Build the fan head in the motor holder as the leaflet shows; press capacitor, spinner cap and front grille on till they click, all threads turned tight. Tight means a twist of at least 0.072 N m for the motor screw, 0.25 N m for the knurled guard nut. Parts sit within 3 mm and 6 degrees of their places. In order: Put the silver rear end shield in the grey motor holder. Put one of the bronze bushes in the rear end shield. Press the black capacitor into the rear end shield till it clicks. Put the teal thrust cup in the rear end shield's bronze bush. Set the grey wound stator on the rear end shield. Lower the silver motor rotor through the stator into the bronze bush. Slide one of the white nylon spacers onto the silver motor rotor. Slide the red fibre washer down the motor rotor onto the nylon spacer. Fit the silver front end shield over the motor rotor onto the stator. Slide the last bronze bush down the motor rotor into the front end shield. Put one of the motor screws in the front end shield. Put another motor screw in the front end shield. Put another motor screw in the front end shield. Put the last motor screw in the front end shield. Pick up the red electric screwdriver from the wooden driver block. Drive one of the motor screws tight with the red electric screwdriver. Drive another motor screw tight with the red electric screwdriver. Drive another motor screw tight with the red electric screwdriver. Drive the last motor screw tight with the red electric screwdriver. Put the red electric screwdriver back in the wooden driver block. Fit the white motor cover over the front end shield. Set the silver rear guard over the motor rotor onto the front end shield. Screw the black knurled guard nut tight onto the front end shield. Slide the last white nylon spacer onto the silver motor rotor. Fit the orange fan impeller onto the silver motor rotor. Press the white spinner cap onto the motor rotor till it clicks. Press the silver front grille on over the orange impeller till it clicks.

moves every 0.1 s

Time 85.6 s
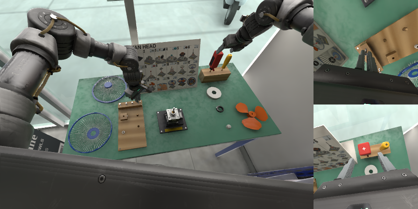C558 R596615406493588546599500515070e612544314 L475660355500600500441500419008e429553338

L502473499
L505478497
L512482494
L520482491
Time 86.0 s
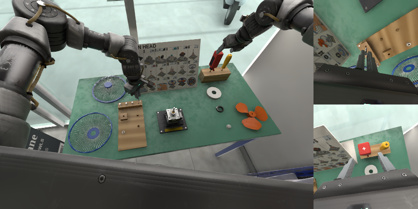C558 R596615406493588546599500515070e612544314 L477650354500600500441500419008e429546338

L530484486e522489501
L537484482e531487500
L543483479
L544483478
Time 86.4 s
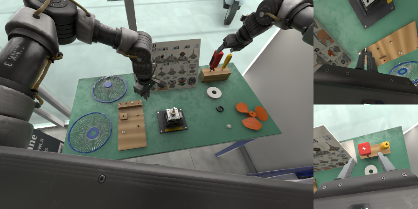C558 R596614406493588546599500515070e612544314 L492642347500600500441500419008e441541338

L545484479
L544487479
L540490481
L534494483
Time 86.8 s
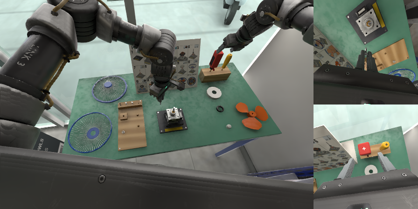C558 R596614406493588546599500515070e612543314 L510637339500600500441500419008e456539336

L526497487
L518500491
L509504495
L504507498
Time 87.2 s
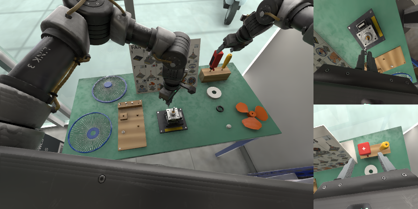C558 R596614406493588546599500515070e612544314 L518637335500600500441500419008e464540334

L501510500
L500510500
hold
hold
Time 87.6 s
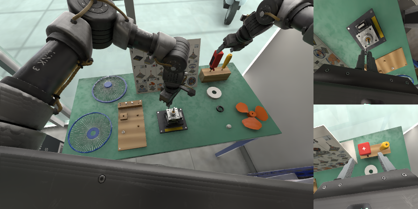C558 R596614406493588546599500515070e612543313 L518640335500600500441500419008e464542334

hold
L499500500
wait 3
L500502500
L500505500501500499500e500499500
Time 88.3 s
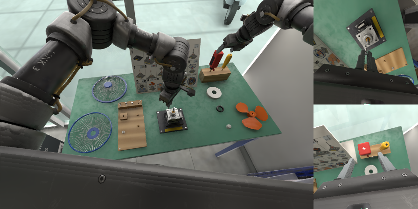C558 R596614406493588546599500515070e612544314 L518640335500600500441500419008e464543335

L499509500e498502501
L499511500501500498500
L499512500
L500511500
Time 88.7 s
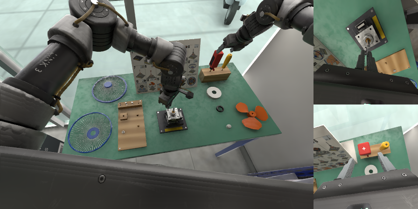C558 R596614406493588546599500515070e612544314 L518645335502600501441502419008e464545335

L500511500
L500512500
L500512500
L500512500
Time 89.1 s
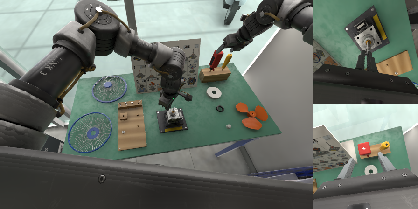C558 R596614406493588546599500515070e612544314 L518650335502600501441502419008e464549335

L500512500
L500511500
L500507500
L500505499
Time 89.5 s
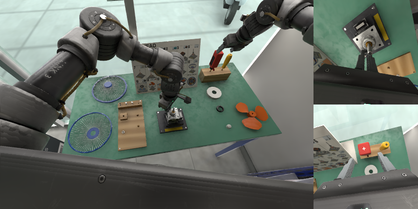C558 R596614406493588546599500515070e612543314 L518654335502600501441502419008e465552335

hold
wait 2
L500501500500500500510
hold
hold
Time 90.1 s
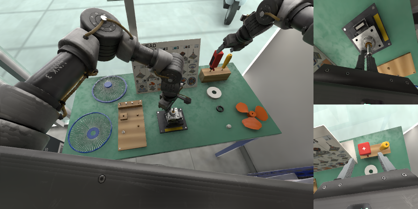C558 R596614406493588546599500515070e612544314 L518655335502600501441502419014e465553335

hold
L500496500
L500489500
L499479500
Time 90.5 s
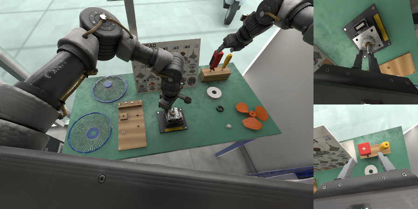C558 R596614406493588546599500515070e612543313 L518653335502600501441502419018e465552335

L500469500
L500464500
L500466500e496473499
L498475500500500501504e496478499
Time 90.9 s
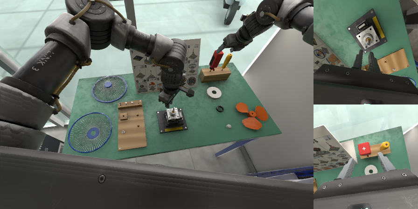C558 R596614406493588546599500515070e612544314 L518640335502600502441503419018e463542335

L496487501e495488500
L489496504e490497502
L481500507e482498504
L471504510e474499505
